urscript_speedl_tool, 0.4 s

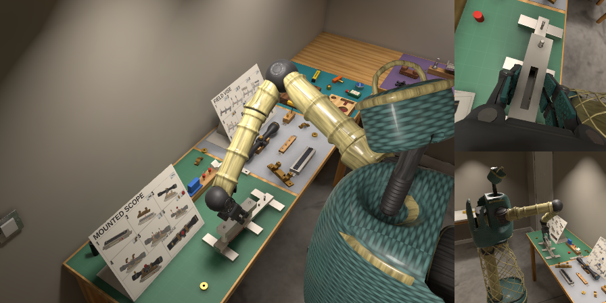R 51 1233 1016, 33 85 41, 77 1 -63, 44. Base. Camera 1347, 1 66 75, 100 -1 0

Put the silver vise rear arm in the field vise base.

speedl(in_tool([-0.001, 0.001, -0.002, 0.00, 0.01, 0.00]), a=5)
rq_move(114)
set_base([0.000, 0.000, 0.000])
